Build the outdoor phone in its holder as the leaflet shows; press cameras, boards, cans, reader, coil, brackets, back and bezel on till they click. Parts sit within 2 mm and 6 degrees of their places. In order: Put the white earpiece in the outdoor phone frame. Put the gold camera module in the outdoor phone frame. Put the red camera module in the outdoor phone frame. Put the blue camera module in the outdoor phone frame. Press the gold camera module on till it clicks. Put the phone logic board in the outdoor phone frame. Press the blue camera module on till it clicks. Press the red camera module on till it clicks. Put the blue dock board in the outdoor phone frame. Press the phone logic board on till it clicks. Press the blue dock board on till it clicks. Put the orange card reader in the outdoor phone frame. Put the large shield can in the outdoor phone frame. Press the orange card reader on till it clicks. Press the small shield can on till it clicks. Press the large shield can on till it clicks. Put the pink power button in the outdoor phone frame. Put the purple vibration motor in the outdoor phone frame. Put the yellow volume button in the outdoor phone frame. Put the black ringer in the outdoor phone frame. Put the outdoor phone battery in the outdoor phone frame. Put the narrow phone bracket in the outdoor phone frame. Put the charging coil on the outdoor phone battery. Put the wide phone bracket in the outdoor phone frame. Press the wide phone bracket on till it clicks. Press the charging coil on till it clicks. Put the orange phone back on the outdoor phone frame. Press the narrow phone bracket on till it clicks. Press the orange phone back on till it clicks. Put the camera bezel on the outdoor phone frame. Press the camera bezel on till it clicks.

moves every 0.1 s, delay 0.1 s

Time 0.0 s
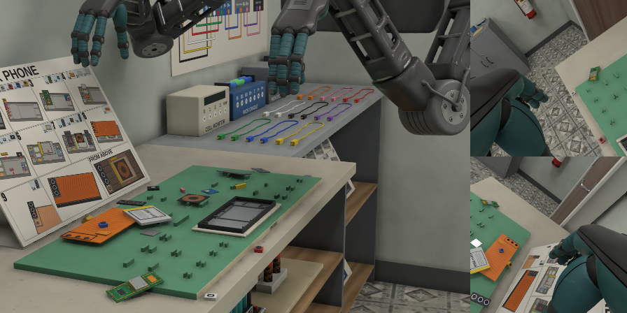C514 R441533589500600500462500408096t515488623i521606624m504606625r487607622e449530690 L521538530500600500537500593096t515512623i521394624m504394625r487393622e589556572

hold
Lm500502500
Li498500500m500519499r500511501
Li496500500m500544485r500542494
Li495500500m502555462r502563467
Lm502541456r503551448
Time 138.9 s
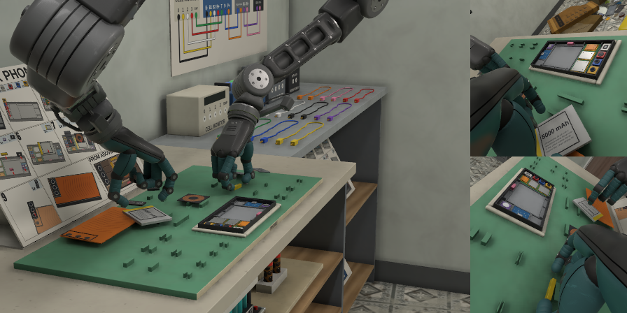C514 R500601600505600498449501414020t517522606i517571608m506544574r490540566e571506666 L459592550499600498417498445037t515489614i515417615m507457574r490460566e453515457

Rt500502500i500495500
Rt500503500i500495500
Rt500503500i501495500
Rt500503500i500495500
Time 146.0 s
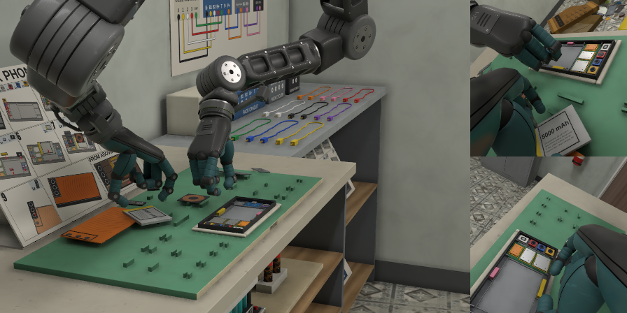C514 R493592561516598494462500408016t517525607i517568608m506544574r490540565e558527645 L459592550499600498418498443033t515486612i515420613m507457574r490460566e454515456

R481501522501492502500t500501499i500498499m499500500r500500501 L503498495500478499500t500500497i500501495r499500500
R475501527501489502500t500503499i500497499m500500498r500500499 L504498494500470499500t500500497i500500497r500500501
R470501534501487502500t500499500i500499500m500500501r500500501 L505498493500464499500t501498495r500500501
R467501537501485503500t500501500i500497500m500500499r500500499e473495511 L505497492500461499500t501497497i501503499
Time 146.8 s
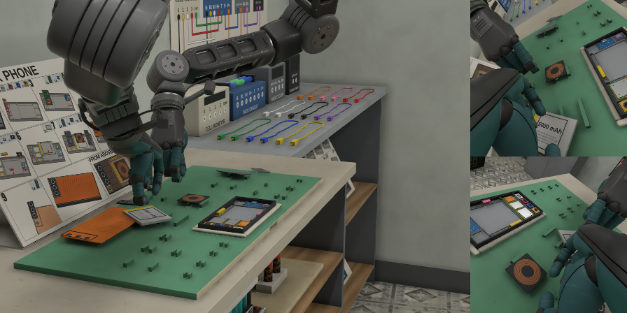C514 R469592588510599500497501400011t517528607i518566608m506543574r490540566e537523654 L463590544504600500490500401024t516480606i516426607m507457574r490460566e470510438

R469501535500486503500 L500499499500492500500t500498499i500504499m500500499r500500499
R473501530500488503500 L500500499t500499500i500500501m500500501r500500501
R481504522501492502500 Lt500499500i500501500
R488506514501495501500 Li500499501
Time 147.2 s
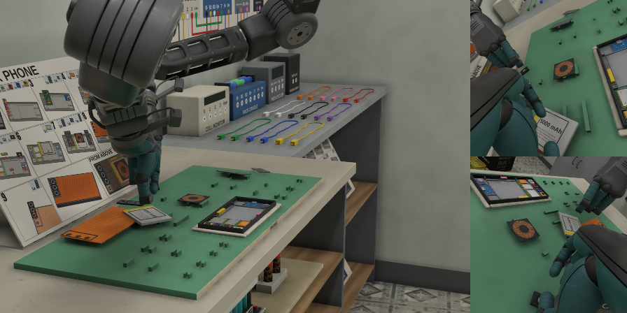C514 R458593601506600502514501401012t517528607i518566608m506543574r490540566e528521654 L463590544504600500497500400021t516478606i517428608m506457574r490460566e472511436

R495506506500497501500 Li500499500
R498504502
Lt500500501
hold
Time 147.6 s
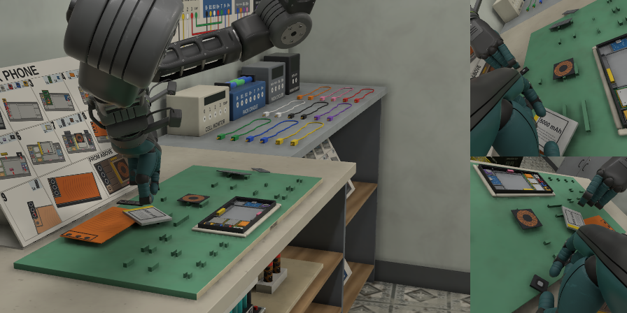C514 R457595603505600502517501401012t517528607i518566608m506543574r490540566e526521654 L463590544504600500497500400022t516479606i517428608m506457574r490460566e472511437

R500501500
hold
L500500500500501500500t500504500i499494500
R503504496 L499501501500506500500t498510506i498490507
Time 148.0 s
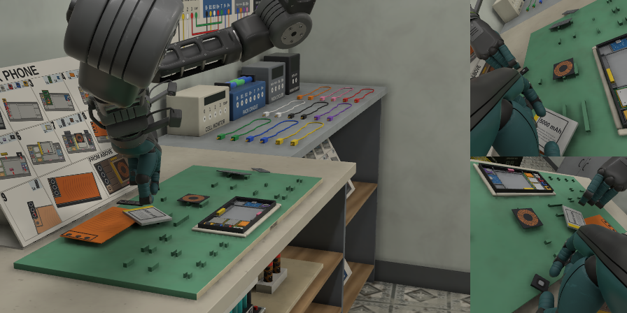C514 R457595603505600502517501401012t517528607i518566608m506543574r490540566e526521654 L463590544504600500496500400023t516479607i517426608m506457574r490460566e472511437

R505508492 L498501502499512501500t499509506
R505510491500499500500 L496501504499521501500t499506504
R504509494 L496502507499528501500t499503502
R502508497 L494503508500534502500
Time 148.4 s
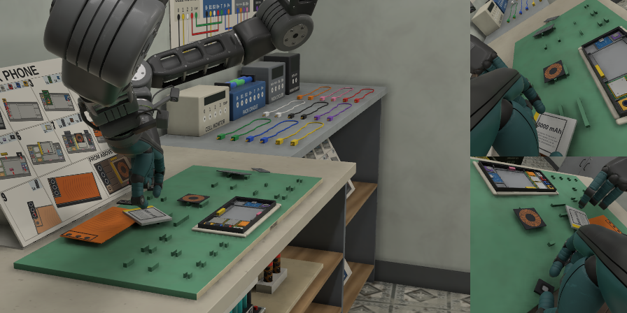C514 R458599600505600502517501402012t517528607i518566608m506543574r490540566e527522652 L462591545502600498469498405036t515489613i515417614m506457574r490460566e464511441

R501507499 L495503509500537502500t500501501
R500505500 L495502507499536501500
R500503500t500505500i500495500 L495502506499532501500
R500502500 L497502505500524501500
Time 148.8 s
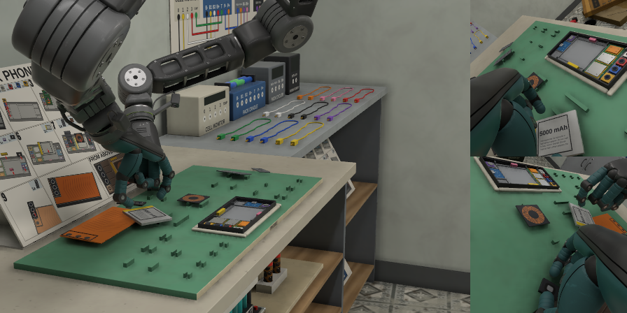C514 R458601600505600502517501402010t517529607i518565608m506543574r490540566e526523651 L459591549498600497427497431037t515489614i515418615m506457574r490460566e454513453

Ri500495500 L498501503500516501500
R500501500i500495500 L499501501500509500500
Rt500497499i500499499 L499501501500504500500
Rt501500498i501497498m500500498r500500499
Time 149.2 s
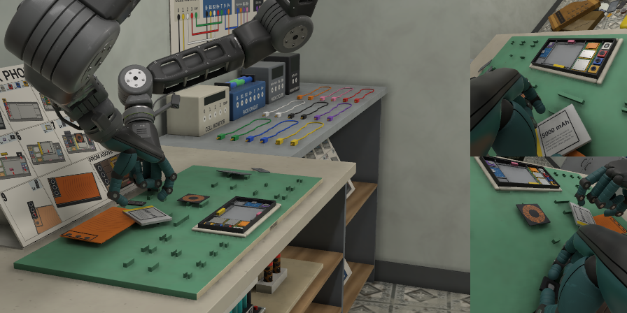C514 R459601599505600502517501402005t517532607i518561608m506543574r490540566e526523651 L459592550497600497417496444037t515489614i515418615m506457574r490460566e452514457

Rt501502498i501497498m500500497r500500497
Ri501496499m500500497
Rt500503499m500500497r500500497
R500498500m500500497r500500497
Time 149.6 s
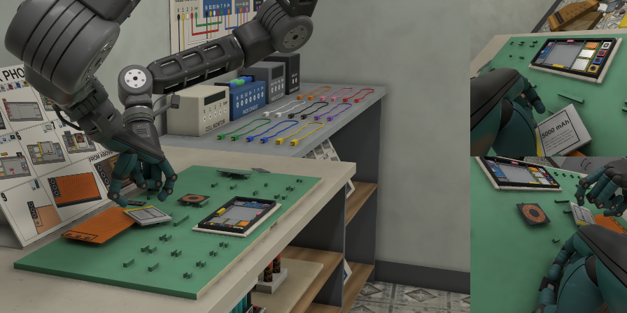C514 R459601600505600502517501402005t518532606i519561608m506543571r490540563e526523651 L459592550497600497417496444037t515489614i515418615m506457574r490460566e452514457

R500495500m500500497
R500490500m500500497r500501497
R500487500 L500500500500501500500
R500489500m500500497r500501498
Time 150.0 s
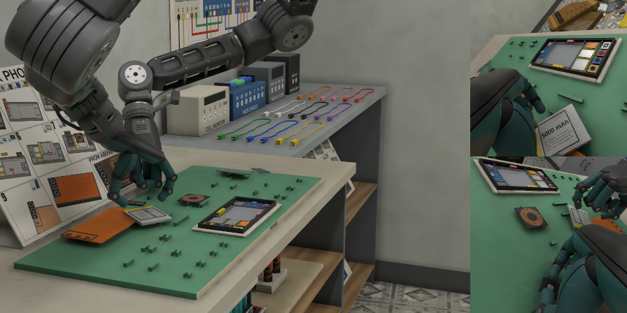C514 R459598599505600502517501402005t518532606i519561608m506543567r490541559e527522652 L459592550497600497417496444037t515489614i515418615m506457574r490460566e452514457

R500492500
Rm500501498r500501499
hold
R500500500
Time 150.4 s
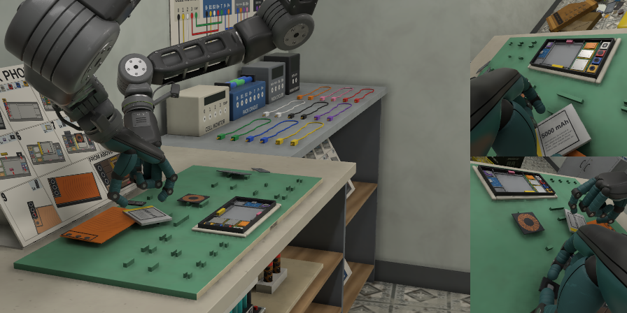C514 R459595600505600502517501402005t518532606i519561608m506544564r490542558e527522653 L459592550497600497417496445037t515489614i515418615m506457574r490460566e452514457

hold
R501500499 L500501500
R506499496500496500500 L503505499
R513499492500492500500 L506509499500499500500
R522499486500486500500 L507510499
R529499481500480500500 L505509500
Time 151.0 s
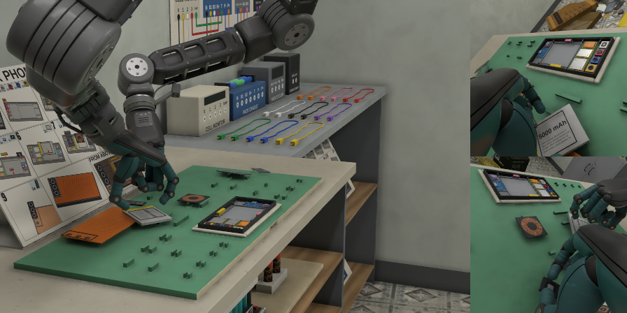C514 R462595597505600502525501403005t518532606i519561608m506544564r490542558e528522653 L460594549497600497417496444037t515489614i515418615m506457574r490460566e453515457

R535500477501476500500 L502508500
R539500475501474500500 L500507500
R541500474500473499500 L499505500
R541500474500473499500 L500503500t501496495i501504493
